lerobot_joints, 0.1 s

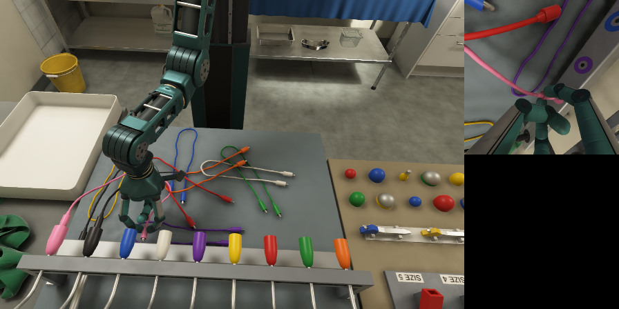R joints 19 19 76 -2 -103 -19, 533 -133 907, 54 0 -84, 84 -1 54, 21, tips 0 30 106, 11 6 149, -12 7 149. Torso joints 824. Base. Camera 780 68 1526, -61 0 -79, -3 100 3
{"j1.pos": 18.9, "j2.pos": 19.5, "j3.pos": 76.1, "j4.pos": -2.3, "j5.pos": -102.6, "j6.pos": -18.8, "grip.pos": 14, "thumb_x.pos": 0.0, "thumb_y.pos": 29.7, "thumb_z.pos": 105.9, "index_x.pos": 10.9, "index_y.pos": 6.3, "index_z.pos": 149.2, "middle_x.pos": -12.0, "middle_y.pos": 7.0, "middle_z.pos": 149.2, "t1.pos": 824.1, "forward.pos": 0.0, "left.pos": 0.0, "turn_left.pos": 0.0}

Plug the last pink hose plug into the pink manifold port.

{"j1.pos": 18.5, "j2.pos": 21.2, "j3.pos": 73.8, "j4.pos": -2.6, "j5.pos": -102.7, "j6.pos": -18.4, "grip.pos": 12, "thumb_x.pos": 0.0, "thumb_y.pos": 29.6, "thumb_z.pos": 106.0, "index_x.pos": -10.0, "index_y.pos": -5.7, "index_z.pos": 133.2, "middle_x.pos": 8.8, "middle_y.pos": -5.0, "middle_z.pos": 133.4, "t1.pos": 824.1, "forward.pos": 0.0, "left.pos": 0.0, "turn_left.pos": 0.0}
